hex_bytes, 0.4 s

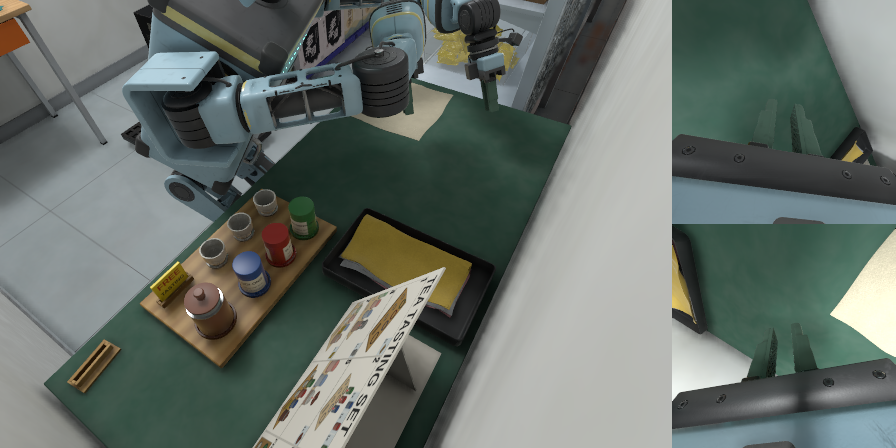R 155 602 837, 15 88 -44, -3 45 89, 18. L 361 603 839, 26 86 -44, 3 -46 -89, 18. Base. Camera 729, -3 78 62, 100 4 0

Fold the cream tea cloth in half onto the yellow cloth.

800800800800800800D54800800800800800800D5680080093F
